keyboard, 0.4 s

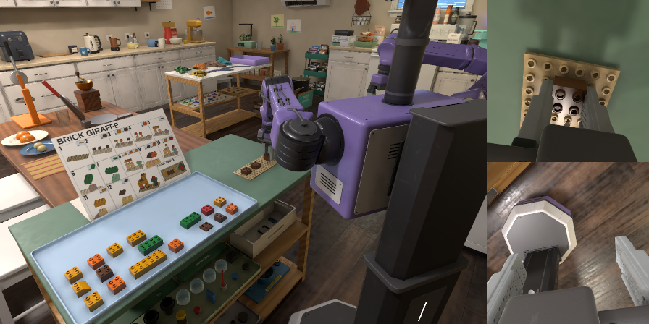R 502 327 1047, 0 100 0, 94 0 33, 94. L 107 590 1191, -1 100 0, 76 1 -65, 30. Base. Camera 618, -1 46 89, 100 2 0

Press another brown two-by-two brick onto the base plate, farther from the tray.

L> f4 x9
